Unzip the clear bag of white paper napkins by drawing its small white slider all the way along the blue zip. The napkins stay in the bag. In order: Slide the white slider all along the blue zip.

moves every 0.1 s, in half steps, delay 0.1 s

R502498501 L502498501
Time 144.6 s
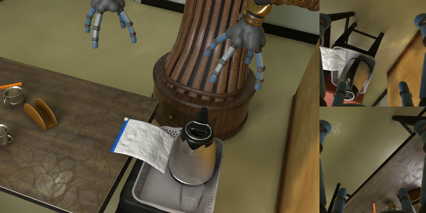C541 R456667555504599491459493409196t500390679i609500679m500609679r391500679e475610663 L570657489485599500569510571195t500610679i610500679m500390679r390500679e663604549

Rt500509504i495500502m500495502r505500502
Rt500544512i477502509m500477509r523501509
Rt500583508i450504512m499450512r550502512
Rt500607487i440505509m499440509r560503509
Rt500590472i445503502m499445502r555503502
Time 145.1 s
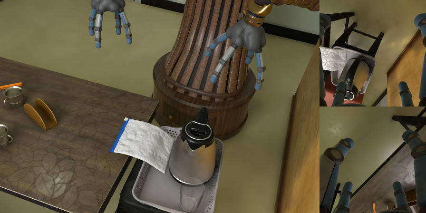C541 R456666555504599491459493409105t500453691i578503690m500578690r422501690e475611663 L570657489485599500569510571195t500610679i610500679m500390679r390500679e663604549

Rt500551475i468502499m500467499r532502499
Ri492501500m500493500r508501500
Rt500506495i499500499m500499499r501500499
Rt500496503i492498490m500493490r507498490
Rt500488509i485496468m501485468r513497469
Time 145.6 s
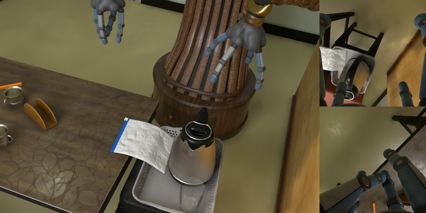C541 R456666555504599491459493409000t500524663i538505690m499538690r462504690e475611663 L570657489485599500569510571195t500610679i610500679m500390679r390500679e663604549

Rt500483512i496495450m501496450r504497450
Ri506497457m501503456r495498457
Rt500486509i512498474m501496466r489499474
Rt500492504m500504492
Rt500493504i504500496m500504496r496500496
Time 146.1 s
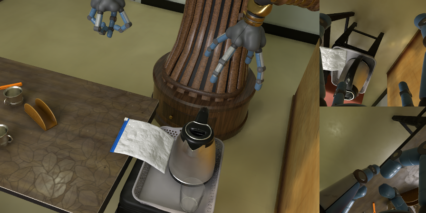C541 R456666555504599491459493409004t500507675i532500635m500530636r468500635e475611663 L570657489485599500569510571195t500610679i610500679m500390679r390500679e663604549

Rm500504497
Lt500491504i495500502m500505502r505500502
Lt500455512i483498507m500517507r517499507
Lt500417508i445496512m499555512r555498512
Lt500393487i434495509m499566509r566497509
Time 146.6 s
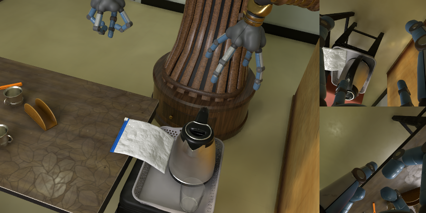C541 R456666555504600491459493409015t500500679i534500632m500534632r466500632e475611663 L570657489485599500569510571162t500582689i600499683m500400683r400500683e663604549

Lt500410472i438497502m499562502r562497502
Lt500448475i466498498m500535498r535498498
Lt500481488i492499500m500507500r507499500
Lt500494495i500500499m500500499r500500499
Lt500504503i496502490m500504490r504502490
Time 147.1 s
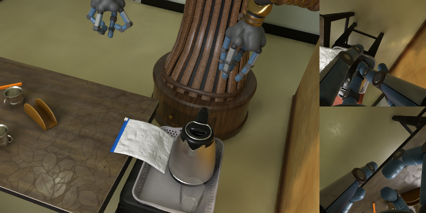C541 R456666555504600491459493409015t500500679i534500632m500535632r466500632e475611663 L570657489485599500569510571000t500476664i536494690m499464690r464496690e663604549

Lt500515510i492504469m501508469r508503469
Lt500521513i501505450m501500450r500503450
Lt500518511i507503456m501499457r492502456
Lt500513508i510502475m501499468
Lt500506504i505500492m500495492r495500492
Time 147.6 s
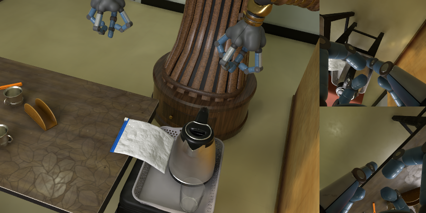C541 R456666555504599491459493409015t500500679i534500632m500535632r466500632e475611663 L570657489485599500569510571005t500496676i530500637m500471639r470500637e663604549

Li503500497m500496496r497500497
Lm500498497
Re513506494 Lt500501500
Re532514488 Lt500502500
Re544518483 Lt500500499
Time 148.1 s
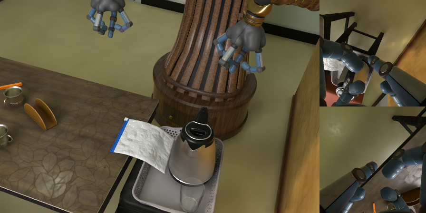C541 R456666555504599491459493409015t500500679i534500632m500535632r466500632e476611663 L570657489485599500569510571014t500500679i534500632m500466632r466500632e663604549

Re546518480
Re544518479 Lt500499500
R501500503e544516479
Re542514478
Re538512478
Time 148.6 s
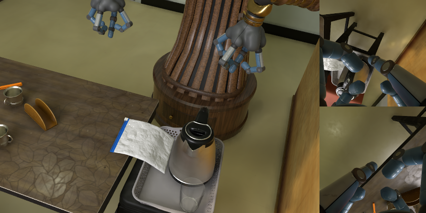C541 R456667555504599490459493409015t500500679i534500632m500535632r466500632e488615659 L570657489485599500569510571014t500500679i534500632m500466632r465500632e663604549

Re535510479
Re533510478
Re531508478
Re528506479
Re527506481
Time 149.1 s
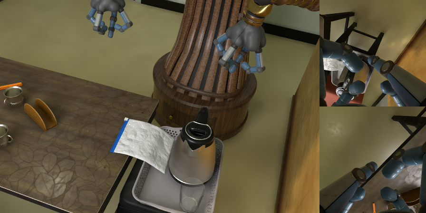C541 R456667555504599490459493409015t500500679i534500632m500535632r466500632e497618654 L570657489485599500569510571014t500500679i534500632m500466632r465500632e663604549

Re524506482
Re522504482
Re519504483
Re519504483
hold
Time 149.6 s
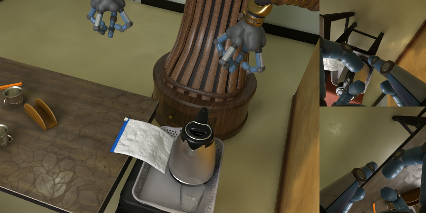C541 R456667555504599491459493409015t500500679i534500632m500535632r466500632e503619651 L570657489485599500569510571014t500500679i534500632m500466632r465500632e663604549

Re515502486
hold
Re515502486
hold
Re512502486
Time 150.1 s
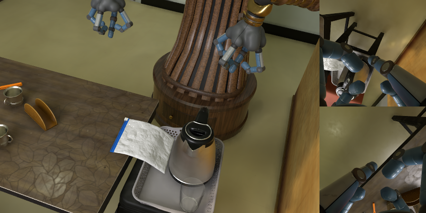C541 R456667555504599491459493409015t500500679i534500632m500535632r466500632e507620648 L570657489485599500569510571014t500500679i534500632m500466632r465500632e663604549

hold
Re511500488
hold
Re511500488
hold
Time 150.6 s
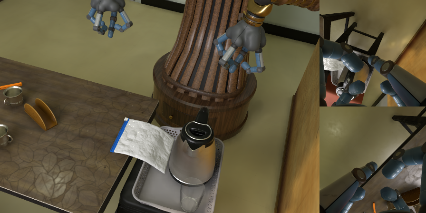C541 R456667555504599491459493409015t500500679i534500632m500535632r466500632e510620646 L570657489485599500569510571014t500500679i534500632m500466632r465500632e663604549

hold
Re509502489
hold
hold
Re508500491
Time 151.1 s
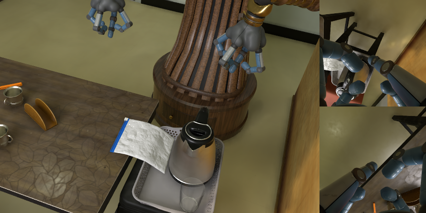C541 R456667556504600491459493409015t500500679i534500632m500535632r466500632e512620645 L570657489485599500569510571014t500500679i534500632m500466632r465500632e663604549

hold
hold
Re508500491
hold
hold
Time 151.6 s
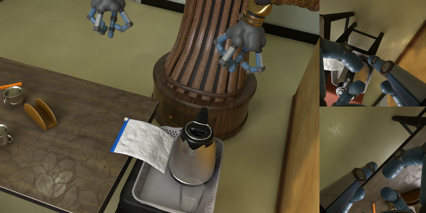C541 R456667555504599491459493409015t500500679i534500632m500535632r466500632e514620643 L570657489485599500569510571014t500500679i534500632m500466632r465500632e663604549

Re508500491
hold
hold
Re506500490
hold
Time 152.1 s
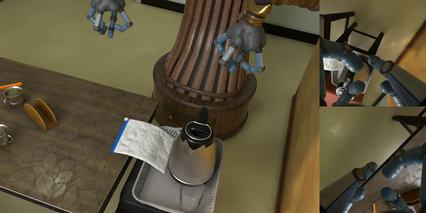C541 R456667555504600491459493409015t500500679i534500632m500535632r466500632e515620642 L570657489485599500569510571014t500500679i534500632m500466632r465500632e663604549

hold
Re508500491
hold
R500498500
R502498488499504497500 L490498501501494503500
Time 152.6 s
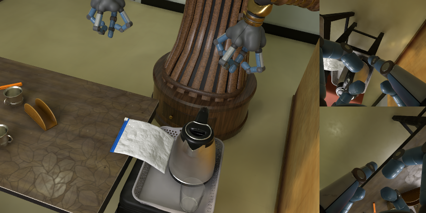C541 R456666555504600491458493409015t500500679i534500632m500535632r466500632e518620640 L570657489485599500569510571014t500500679i534500632m500466632r465500632e663604549

R500496472499510493500 L477496501504484505500
R500494456501514487500 L463494500508476507500
R500494443500518484500 L453490498510470510500
R501492438499522481500 L447490500509466512500
R501490438499522481500 L447490500509466512500
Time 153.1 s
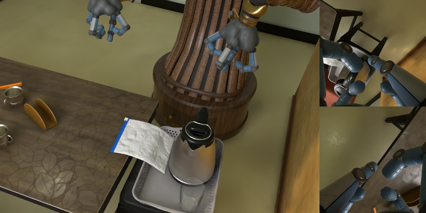C541 R456666544512599490447498415015t500500679i534500632m500535632r466500632e510620633 L561656489479598503553509584014t500500679i534500632m500466632r465500632e656607551

R501490438499522481500 L447488500509466512500
R502490436499522481500e447488461 L448488498509466512500
R501490436498522483500 L448488498509466512500
R498490439498522483500 L449488501509464512500
R502488436497522480500 L449488501507464511500e473506503
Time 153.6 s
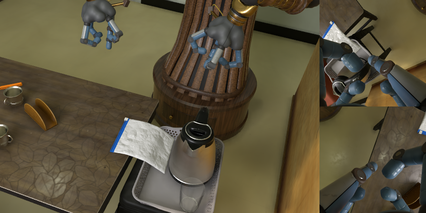C541 R457663526526596487431509428015t500500679i534500632m500535632r466500632e496617622 L546653488467594504522503597014t500500679i534500632m500466632r465500632e645610553

R501488436497522480500 L447488500509466512500e475504500
R501490438498522483500 L450486499509466512500
R502490439498522483500 L450488499509466512500
R501488436496522482500 L450488499509466512500
R502488436496522482500 L449486501509466512500
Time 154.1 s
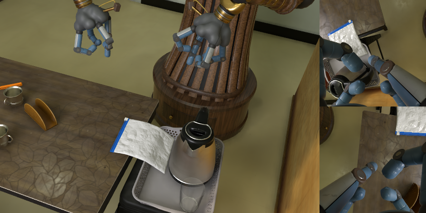C541 R458660508539590480420522444015t500500679i534500632m500535632r466500632e486612611 L531650487457590501489494599014t500500679i534500632m500466632r465500632e637612554

R501488438498524483500 L449486501508466514500
R503488437498524483500 L450486499508466514500
R503488437498522483500 L450486499509464512500
R501488436498522483500 L449486501509464512500e482500499
R501488436498524483500 L449486501509466512500
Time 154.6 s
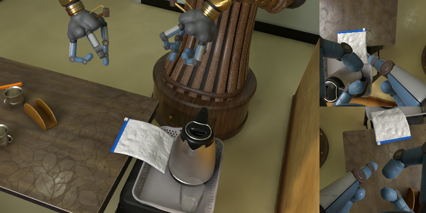C541 R458657490549582471415537461015t500500679i534500632m500535632r466500632e480607600 L516646487449586494458481589014t500500679i534500632m500466632r465500632e630613555

R502488439498524483500 L450486499508466514500
R505490438497516489500 L449486501508466514500
R503488437 L448486503509466512500
R504488436 L447488500507466511500
R504488436 L448488498507464511500
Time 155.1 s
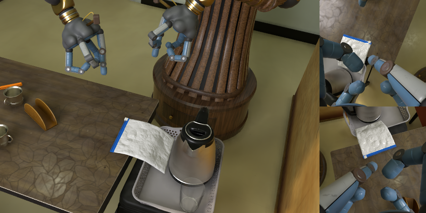C541 R459655472553577464415546473015t500500679i534500632m500535632r466500632e476600589 L501643486444581485435468569014t500500679i534500632m500466632r465500632e624613555

R503490437 L449488501509464512500
R503490437 L449488501508466514500
R504492445 L455492502507472511500e480494486
R503494458 L465494501505480507500e484492484
R502496476 L481496501502488505500e490494490
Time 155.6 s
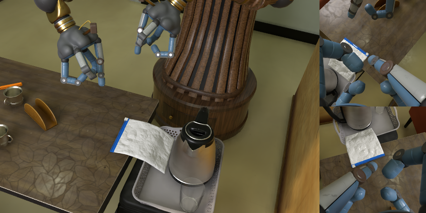C541 R460653456553577464415546472015t500500679i534500632m500535632r466500632e472588574 L487640485442577474421456543014t500500679i534500632m500466632r465500632e617612553

L495498502e497498498
hold
hold
L502498501
hold
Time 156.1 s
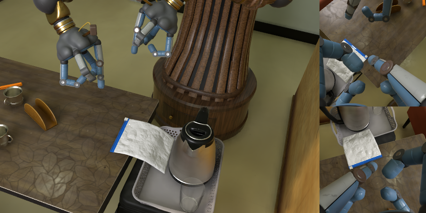C541 R460653453553577463415545473015t500500679i534500632m500535632r466500632e471585571 L485640485442577473421454541014t500500679i534500632m500466632r465500632e616611552

hold
R503496502 L503498502
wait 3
R502500501
R502506501e494502494 L502506501e499506493
R502518504e494516494 L502520501e499520493
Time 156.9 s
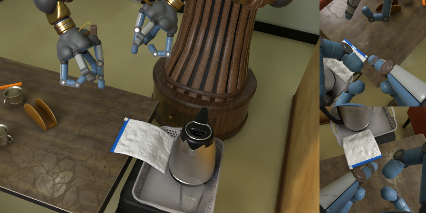C541 R460653453553577463415545473015t500500679i534500632m500535632r466500632e472585571 L486640485442577473421454541014t500500679i534500632m500466632r465500632e616611552

R502532504e496528495 L502532501e498532495
R502542501e498530492 L502542501e498538496
R502548501e499532490 L502548501e498540499
R502544501e498532492 L502546501e498540499
R502538501e497532494 L502540501e499540497
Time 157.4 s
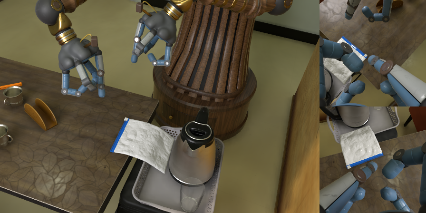C541 R460663454553577463415545473015t500500679i534500632m500535632r466500632e471594571 L486650485442577473421454541014t500500679i534500632m500466632r465500632e616620553

R502536501e497534494 L502538501e498538495
R503538502e498534495 L502538501e498538495
R503536502e498534495 L502536501e498538495
R502538501e497532494 L502538501e498538495
R501538503e498532492 L502538501e498538495
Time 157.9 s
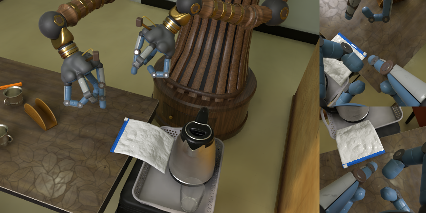C541 R460674453553577463415545473015t500500679i534500632m500535632r466500632e471605571 L486662485442577473421454541014t500500679i534500632m500466632r465500632e616632553

R501536503e498532495 L502536501e498538495
R502534501e498534495 L502534501e498538495
R502536501e497534494 L502538501e498540495
R502536501e497534494 L502538501e498540495
R502530501e498536495 L502532501e498538492
